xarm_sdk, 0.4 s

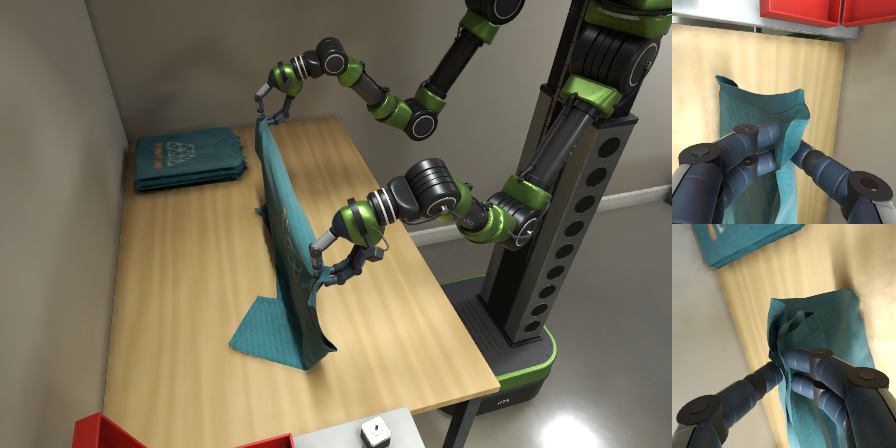R 727 -203 1123, 54 -1 -84, -83 16 -54, 1, tips 0 -8 145, 12 8 145, -12 11 146. L 726 395 1121, 53 0 -85, 84 -9 53, 0, tips 0 9 145, 12 -9 146, -12 -8 145. Base. Camera 874 956 1716, -22 -74 -64, -96 28 1
right.set_servo_cartesian([726.8, -202.8, 1123.2, -147.4, 4.6, -97.7])
right.set_gripper_position(4)
right.move_thumb(0.0, -8.1, 144.9)
right.move_index(11.5, 8.1, 145.0)
right.move_middle(-11.5, 10.9, 146.5)
left.set_servo_cartesian([725.6, 395.1, 1121.3, 147.8, -2.6, 85.7])
left.set_gripper_position(1)
left.move_thumb(0.0, 8.6, 144.7)
left.move_index(11.5, -9.3, 145.9)
left.move_middle(-11.5, -8.0, 145.2)
base.move(0.0, 0.0, 0.0)

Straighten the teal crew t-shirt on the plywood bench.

right.set_servo_cartesian([718.6, -203.2, 1128.7, -147.0, 4.6, -97.7])
right.set_gripper_position(0)
right.move_thumb(0.0, 23.9, 123.4)
right.move_index(11.5, -15.3, 132.5)
right.move_middle(-11.5, -16.1, 132.7)
left.set_servo_cartesian([717.0, 395.8, 1127.0, 147.4, -2.7, 85.8])
left.set_gripper_position(0)
left.move_thumb(0.0, -23.0, 123.6)
left.move_index(11.5, 16.6, 132.8)
left.move_middle(-11.5, 16.7, 132.7)
base.move(-1.2, -0.1, 0.0)
